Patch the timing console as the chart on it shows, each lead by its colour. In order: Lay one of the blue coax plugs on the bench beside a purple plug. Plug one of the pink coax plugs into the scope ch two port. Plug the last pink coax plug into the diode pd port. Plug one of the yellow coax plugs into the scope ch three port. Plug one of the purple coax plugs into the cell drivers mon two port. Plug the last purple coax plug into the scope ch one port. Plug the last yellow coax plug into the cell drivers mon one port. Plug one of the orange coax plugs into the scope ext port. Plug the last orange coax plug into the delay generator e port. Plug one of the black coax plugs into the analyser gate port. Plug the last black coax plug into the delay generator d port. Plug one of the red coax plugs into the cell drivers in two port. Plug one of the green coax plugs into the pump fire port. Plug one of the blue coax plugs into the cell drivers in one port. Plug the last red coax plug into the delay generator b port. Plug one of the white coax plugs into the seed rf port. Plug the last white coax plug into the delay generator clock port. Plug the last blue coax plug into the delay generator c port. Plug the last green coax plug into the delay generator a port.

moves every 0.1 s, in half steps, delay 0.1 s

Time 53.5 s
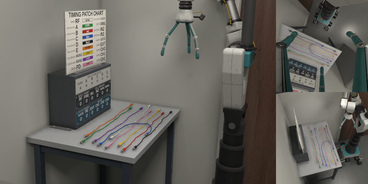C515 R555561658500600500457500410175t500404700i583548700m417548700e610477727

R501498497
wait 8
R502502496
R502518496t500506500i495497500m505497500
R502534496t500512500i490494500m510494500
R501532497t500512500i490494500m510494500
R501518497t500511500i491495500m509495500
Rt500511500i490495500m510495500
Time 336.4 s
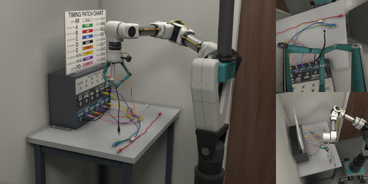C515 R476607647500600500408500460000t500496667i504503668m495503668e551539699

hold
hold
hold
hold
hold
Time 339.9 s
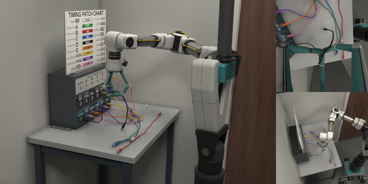C515 R474621657500600500540500409000t500496667i504503668m495503668e554553704

R486532446500492500500
R485534444500492500500
R485532444500492500500
R485534444500492500500
R488534447500494500500
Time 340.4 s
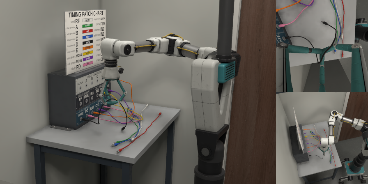C515 R471628646500600500546500411000t500496667i504503668m495503668e546557700

R488536447500494500500e473514482
R489538448
R491540450499496502500
R491542450
R490542451500496503500
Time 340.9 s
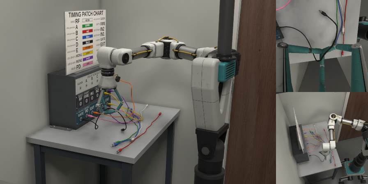C515 R468636636500600500549500413000t500496667i504503668m495503668e539560695

R491542452
R491540452
R491540455500498500500
R493540459
R495540464
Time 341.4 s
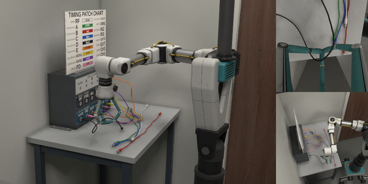C515 R466645626500600500551500414000t500496667i504503668m495503668e533565690

R495540466
R496542468
R495538469
R497528476
hold
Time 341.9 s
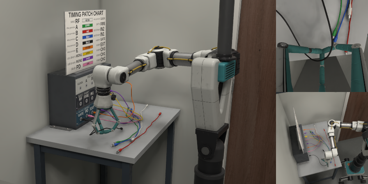C515 R465654620500600500551500414000t500496667i504503668m495503668e529571686

hold
hold
hold
hold
hold
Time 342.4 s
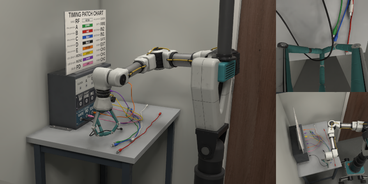C515 R465655619500600500551500414000t500496667i504503668m495503668e528572685

hold
hold
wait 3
Rt500509495i488493493m511493493
Rt500500506i496497504m504497504
Rt500479523i516509522m485509522
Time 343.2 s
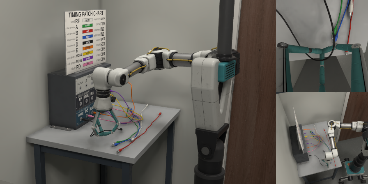C515 R465655619500600500551500414000t500496667i504503668m495503668e528572685

Rt500464527i533519527m467519528
Rt500462521i530517519m470517519
Rt500476509i522512509m478513509
Rt500490503
Rm495503502
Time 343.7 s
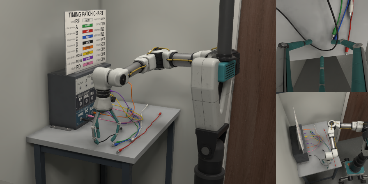C515 R465655619500600500551500414077t500453699i538522698m462522698e528572685

hold
hold
hold
hold
hold
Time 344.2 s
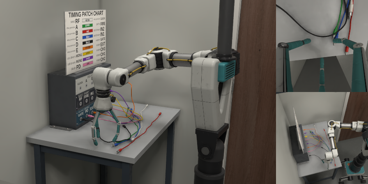C515 R465655619500600500551500414086t500450700i542524700m457525700e528572685

hold
hold
hold
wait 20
R501476498t500505500i496498500m504497500
R501454498t500511491i491495489m509495491e502470507
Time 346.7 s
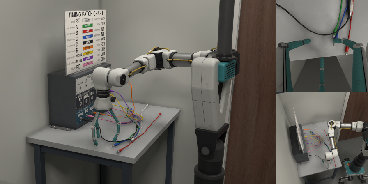C515 R465655619500600500551500414086t500450700i542524700m457525700e528572685

R506436505500508500500t500512484i490494483m510494484
R511436515500516500500t500511474i490495474m510494474
R521448531500532500500t500511477i490495478m510495477
R530464548500546500500t500511486i491495487m509495486
R538480563501558498500t500511496i492495496m508495495
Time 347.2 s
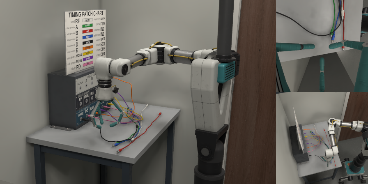C515 R467644622499600500541500409043t500471669i524514669m476514670e530566688

R542490568501564498500t500506499m505497499
R543496572501566498500t500505500i496497500m505497500
R543498572500568500500t500502499i498499499m502499499e567496548
R545498573500568500500t500505498i495497497m505497497
R545496573500568500500t500501499i498499499m501499499
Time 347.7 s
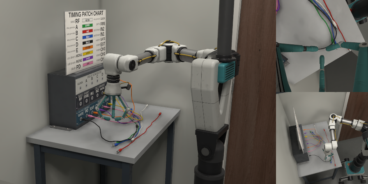C515 R475642638499600500495500400025t500481667i516510667m484509667e542565698

R545498573501568498500t500503499i496498499m504498499
R545498573501568498500t500499502i502501502m499501502
R543498572500568500500
R545498573500568500500t500498501
R545498573500568500500e579498531
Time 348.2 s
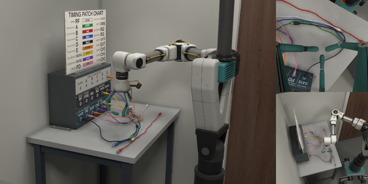C515 R485642654499600500448500415022t500482668i515509667m485509667e558565706

R545498576501570498500e579496529
R543498575501570498500e578496526
R545504573498568499500e575502520
R546514575500568500500
R546528575500568500500
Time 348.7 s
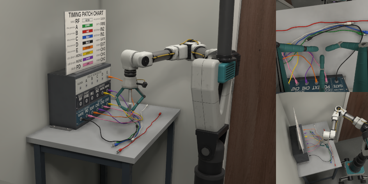C515 R494643670500600500413500450023t500482667i516509668m485509667e574564712

R546542575501568498500
R543550572500564500500
R530538550500546500500
R517520526
hold
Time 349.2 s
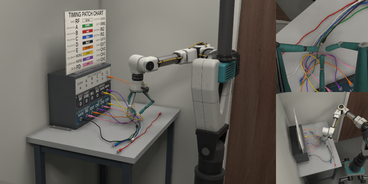C515 R503651684500600499400500492023t500482667i516509668m485509667e588568714

hold
hold
hold
R498520485501500498500
R497540473501502498500
R495558464
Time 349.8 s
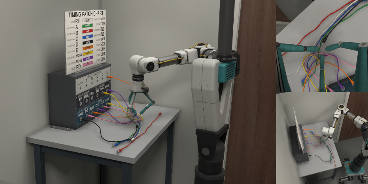C515 R503652685500600500400500494023t500482667i516509668m485509667e589569714

R495558464
R498552472e487520497
R500542482
R498530490
R492520493
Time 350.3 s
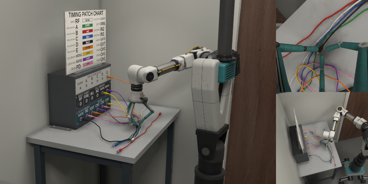C515 R502664679501600500400501494023t500482667i516509668m485509667e584574714

R487510497
R481504497
R479500497
R480500496
R486502495
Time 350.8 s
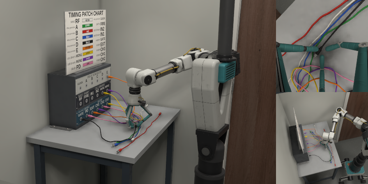C515 R499667678501600500400501494023t500482667i516509668m485509667e581575713

R493506496
hold
R500502497
hold
hold
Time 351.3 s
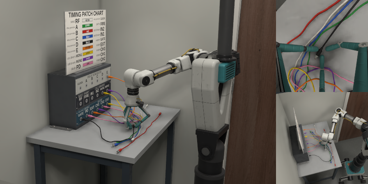C515 R497668678501600500400501494023t500482667i516509668m485509667e579576713

Rt500505500i496498500m504497500
hold
Rt500505500i496497500m504497500
Rt500499500i496497500m501500500
Rt500499500i499499500
Rt500504498i497498498m504497498
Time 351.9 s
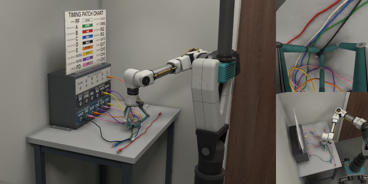C515 R497668678500600500400500494014t500486668i511507668m488507668e579576713

Rt500508497i494497496m507495496
Rt500509495i492495494m510494494
Rt500509495i493495495
Rm507494496
Ri495495497
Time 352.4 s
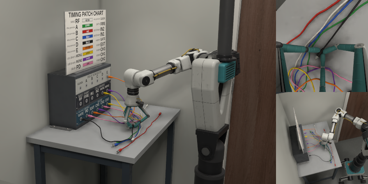C515 R497668678500600500400500494007t500488666i506506665m494507665e579576713

hold
hold
hold
R501484498t500513493i491492494m509491493
R501468498503496500500t500516490i487490490m513488489
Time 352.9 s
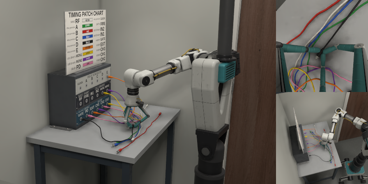C515 R497668678500600500400500494007t500488666i506506665m495507666e579576713

R497442503504490498500t500516490m514488489
R495424509505482497500t500516490i487489490
R485402524508472497500t500516491
R478390537511460494500e489446501
R470382553515450495500e483440498
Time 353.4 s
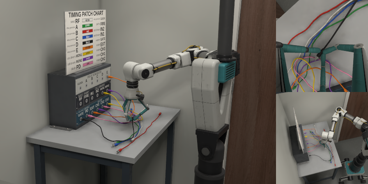C515 R496657680501600503401502486005t500489665i505506665m495507665e579571713

R463382563518444495500e480440496
R462394571520440496500e486448495
R461406575518438497500
R460422576520436499500
R460434576520436501500
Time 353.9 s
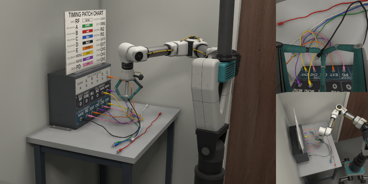C515 R489634694501599515414508449005t500489665i505506665m495507665e576559712

R461440575521434503500
R464444575520434504500
R467444575520434507500
R468446573519434509500t500515492m514487489
R467448575518436510500
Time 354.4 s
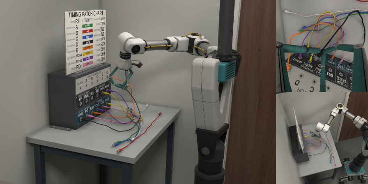C515 R480621712489596526447516417005t500489665i505506665m495507665e578556712

R461452572515438510500e534494506
R456470565512448511500e520500504
R451490556509458508500e502504501
R452516540506474505500e489516498
R454532529505486504500e476516497
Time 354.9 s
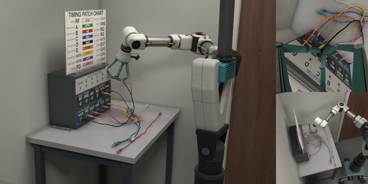C515 R471614727471592527483523404005t500489665i505506665m495507665e583555713

R460542516
R468538512
R480524504t500515493i486488489
hold
R498500499
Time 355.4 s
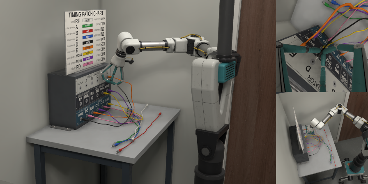C515 R462621732468591526489524404005t500489665i505506665m495507665e577558713

hold
hold
R493496499t500513494i489490491m511488491
R486496501498500499500t500511495i491491492m509489492
R483494501t500510496i492491493m508490493
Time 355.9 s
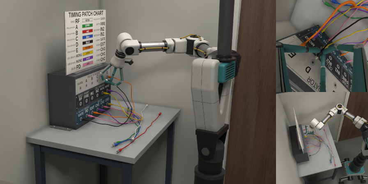C515 R462621732468591527489524404005t500489666i505506665m495507665e577558712

R486492501t500509496i493492494m507491494
R492490501t500509496
R494488500i494493495m506491495
R497486500500500503500t500509496i495493495m505492495
R499484502502500504500
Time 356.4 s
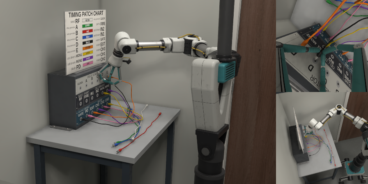C515 R459621733469591526489524403006t500488667i505506665m495507665e574558712

R500482500t500508496
R500480497502500504500
R498482490502498504500m504492496
R499484486503496503500i495494496
R496488483506492502500
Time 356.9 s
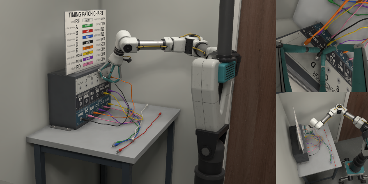C515 R459618733466590527489524404006t500487667i505505665m495507665e575557712

R496494483507488501500
R496498486508488507500
R499500489508490509500
hold
R500496494503498505500
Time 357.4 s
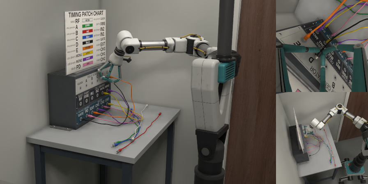C515 R457617731461588528494529404006t500487667i505505665m495507666e578558713

R498496496
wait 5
R501496496
hold
hold
R508496494i496493496m503491496
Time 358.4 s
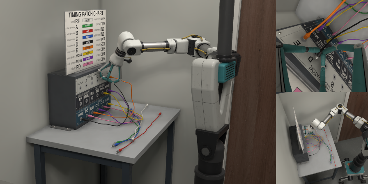C515 R457616731459586529495530405006t500487667i505505665m495507666e579559713

R515496492
R519498490
R519500493498502499500
R517508496497504495500
R513514503494508492500
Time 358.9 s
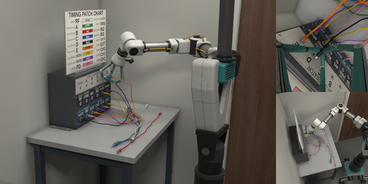C515 R460617730459586529494529405006t500487667i505505665m495506666e581559713

R509520508491512489500
R506522511489514488500
R505516510491510489500
R502508504495506493500
hold
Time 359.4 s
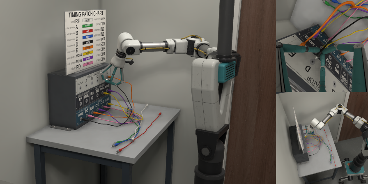C515 R462621732468591526489524403006t500487667i505505665m495506666e578559713

hold
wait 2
R495496496
R491496498
R487496499
R484496500e483494496
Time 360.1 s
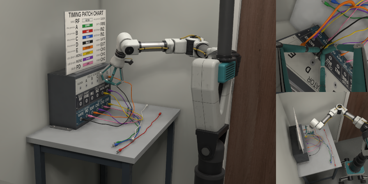C515 R462621732469591526489524404006t500487667i505505665m495506666e576559712

R486494498
R489492498
R493492499
R494490500502500501500
R496486502t500510495i497493496m503493496
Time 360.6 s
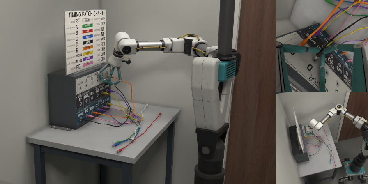C515 R459621732469591526489524403006t500487667i505505665m495506666e574558712

R499482502502500504500
R500478500502500504500
R498478496502500504500
R498478490502498504500
R496480486503496503500
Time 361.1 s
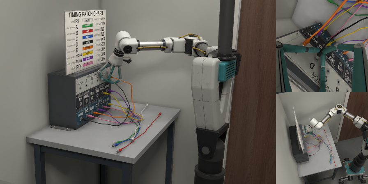C515 R459619733466590527489525404006t500487667i507505665m496507666e575558712

R493484483506492502500
R492488482507488504500
R492492485509488508500i494496498m504493496
R492494488509488511500
R494496489506492511500
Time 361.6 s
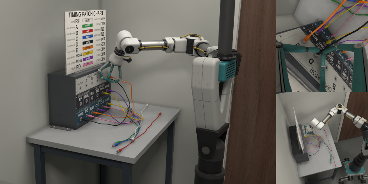C515 R458617731463588529493528404006t500487667i506505664m495506666e577558712

hold
hold
hold
hold
R491492495t500515491i489490492m512490490
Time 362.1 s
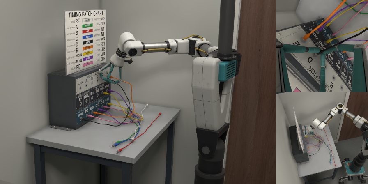C515 R458617731458586530495530405007t500487667i505506665m495506666e580559713

R490492496t500522485i481485485m520485483
R487490497t500524484i479484483m521484481
R486492495t500522486
R483492496
R480492496m520483482
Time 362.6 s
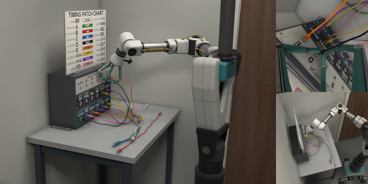C515 R457617731458586530494530405005t500490664i505507665m496507666e579559713

R479492497
R476494497
hold
hold
Ri478483482
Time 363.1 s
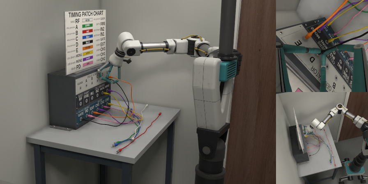C515 R456617732458586530494530405005t500490663i506507665m497508666e577559712

hold
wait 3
R488492492t500511494i488491492m511491492
R491492492t500501500i499500500m501500500
R495492490t500499500i500500501m499500500
R499492489t500498500i501500500m498500500
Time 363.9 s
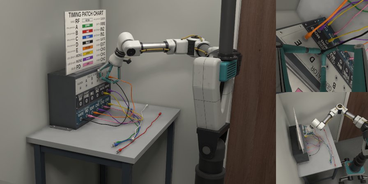C515 R455617732457585530494530405007t500489664i506508666m498508666e577559713

R506492490500500497500t500498500i501500500m497500500
R512490489498504499500t500498500i502500500m497501500
R520484486496508499500t500494501i507502501m489503500
R529474482491512498500t500494502i507501501m490501500
R535458478486518495500t500497503m493500501
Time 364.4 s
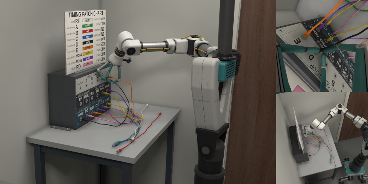C515 R456616730458586530493530405015t500484665i510509666m492510667e578559713

R541448477478524492500t500501502
R552450479474534488500i501499501m499499501
R566460486472542486500i501499500
R582492494476550485500e524486503
R592520504481556486500e537498506
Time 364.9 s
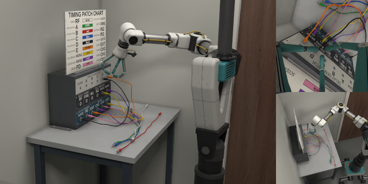C515 R466607726468592523476516404023t500482667i515509668m484509668e580554713

R599548512484560488500e546512508
R596560517485564490500e549516508
R595566522487564491500e547524507
R595568522487566491500e547522507
R596568520488566492500
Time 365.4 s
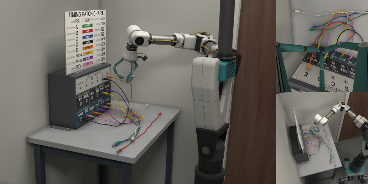C515 R487616729485597521438508422023t500482667i515509667m484509668e589555714

R599566520487566494500
R601566521486564495500
R602566520484564497500
R602568520484564500500
R601568521484564500500
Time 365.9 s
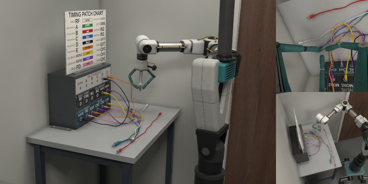C515 R509632733498599515409505458023t500482667i515509667m484509668e602561715

R601566521486564501500
R599566520485562502500e577512488
R595562519486560504500
R589558517488556505500
R563540510492540503500
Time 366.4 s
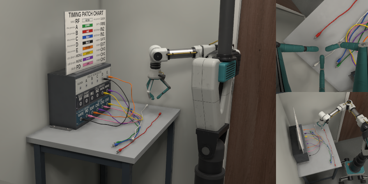C515 R530646737501600504400501502023t500482667i515509667m484509668e618564713

R534520503
R508502499500506500500
hold
R500496497
hold
